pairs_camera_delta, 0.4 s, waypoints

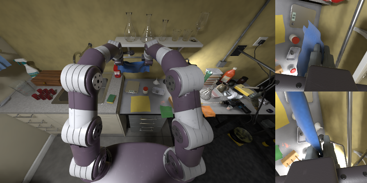R 71 -217 692, -1 3 100, 0 -100 3, 13. L -121 -218 694, -1 3 100, 0 -100 3, 7. Base. Head 0 48. Camera 1686, 0 -67 -74

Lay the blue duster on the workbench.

R: position x=+0 y=+0 z=+0 grip=-2 | L: position x=+0 y=+0 z=+0 grip=-1 | base forward=-9 left=-126 turn_left=+0.0
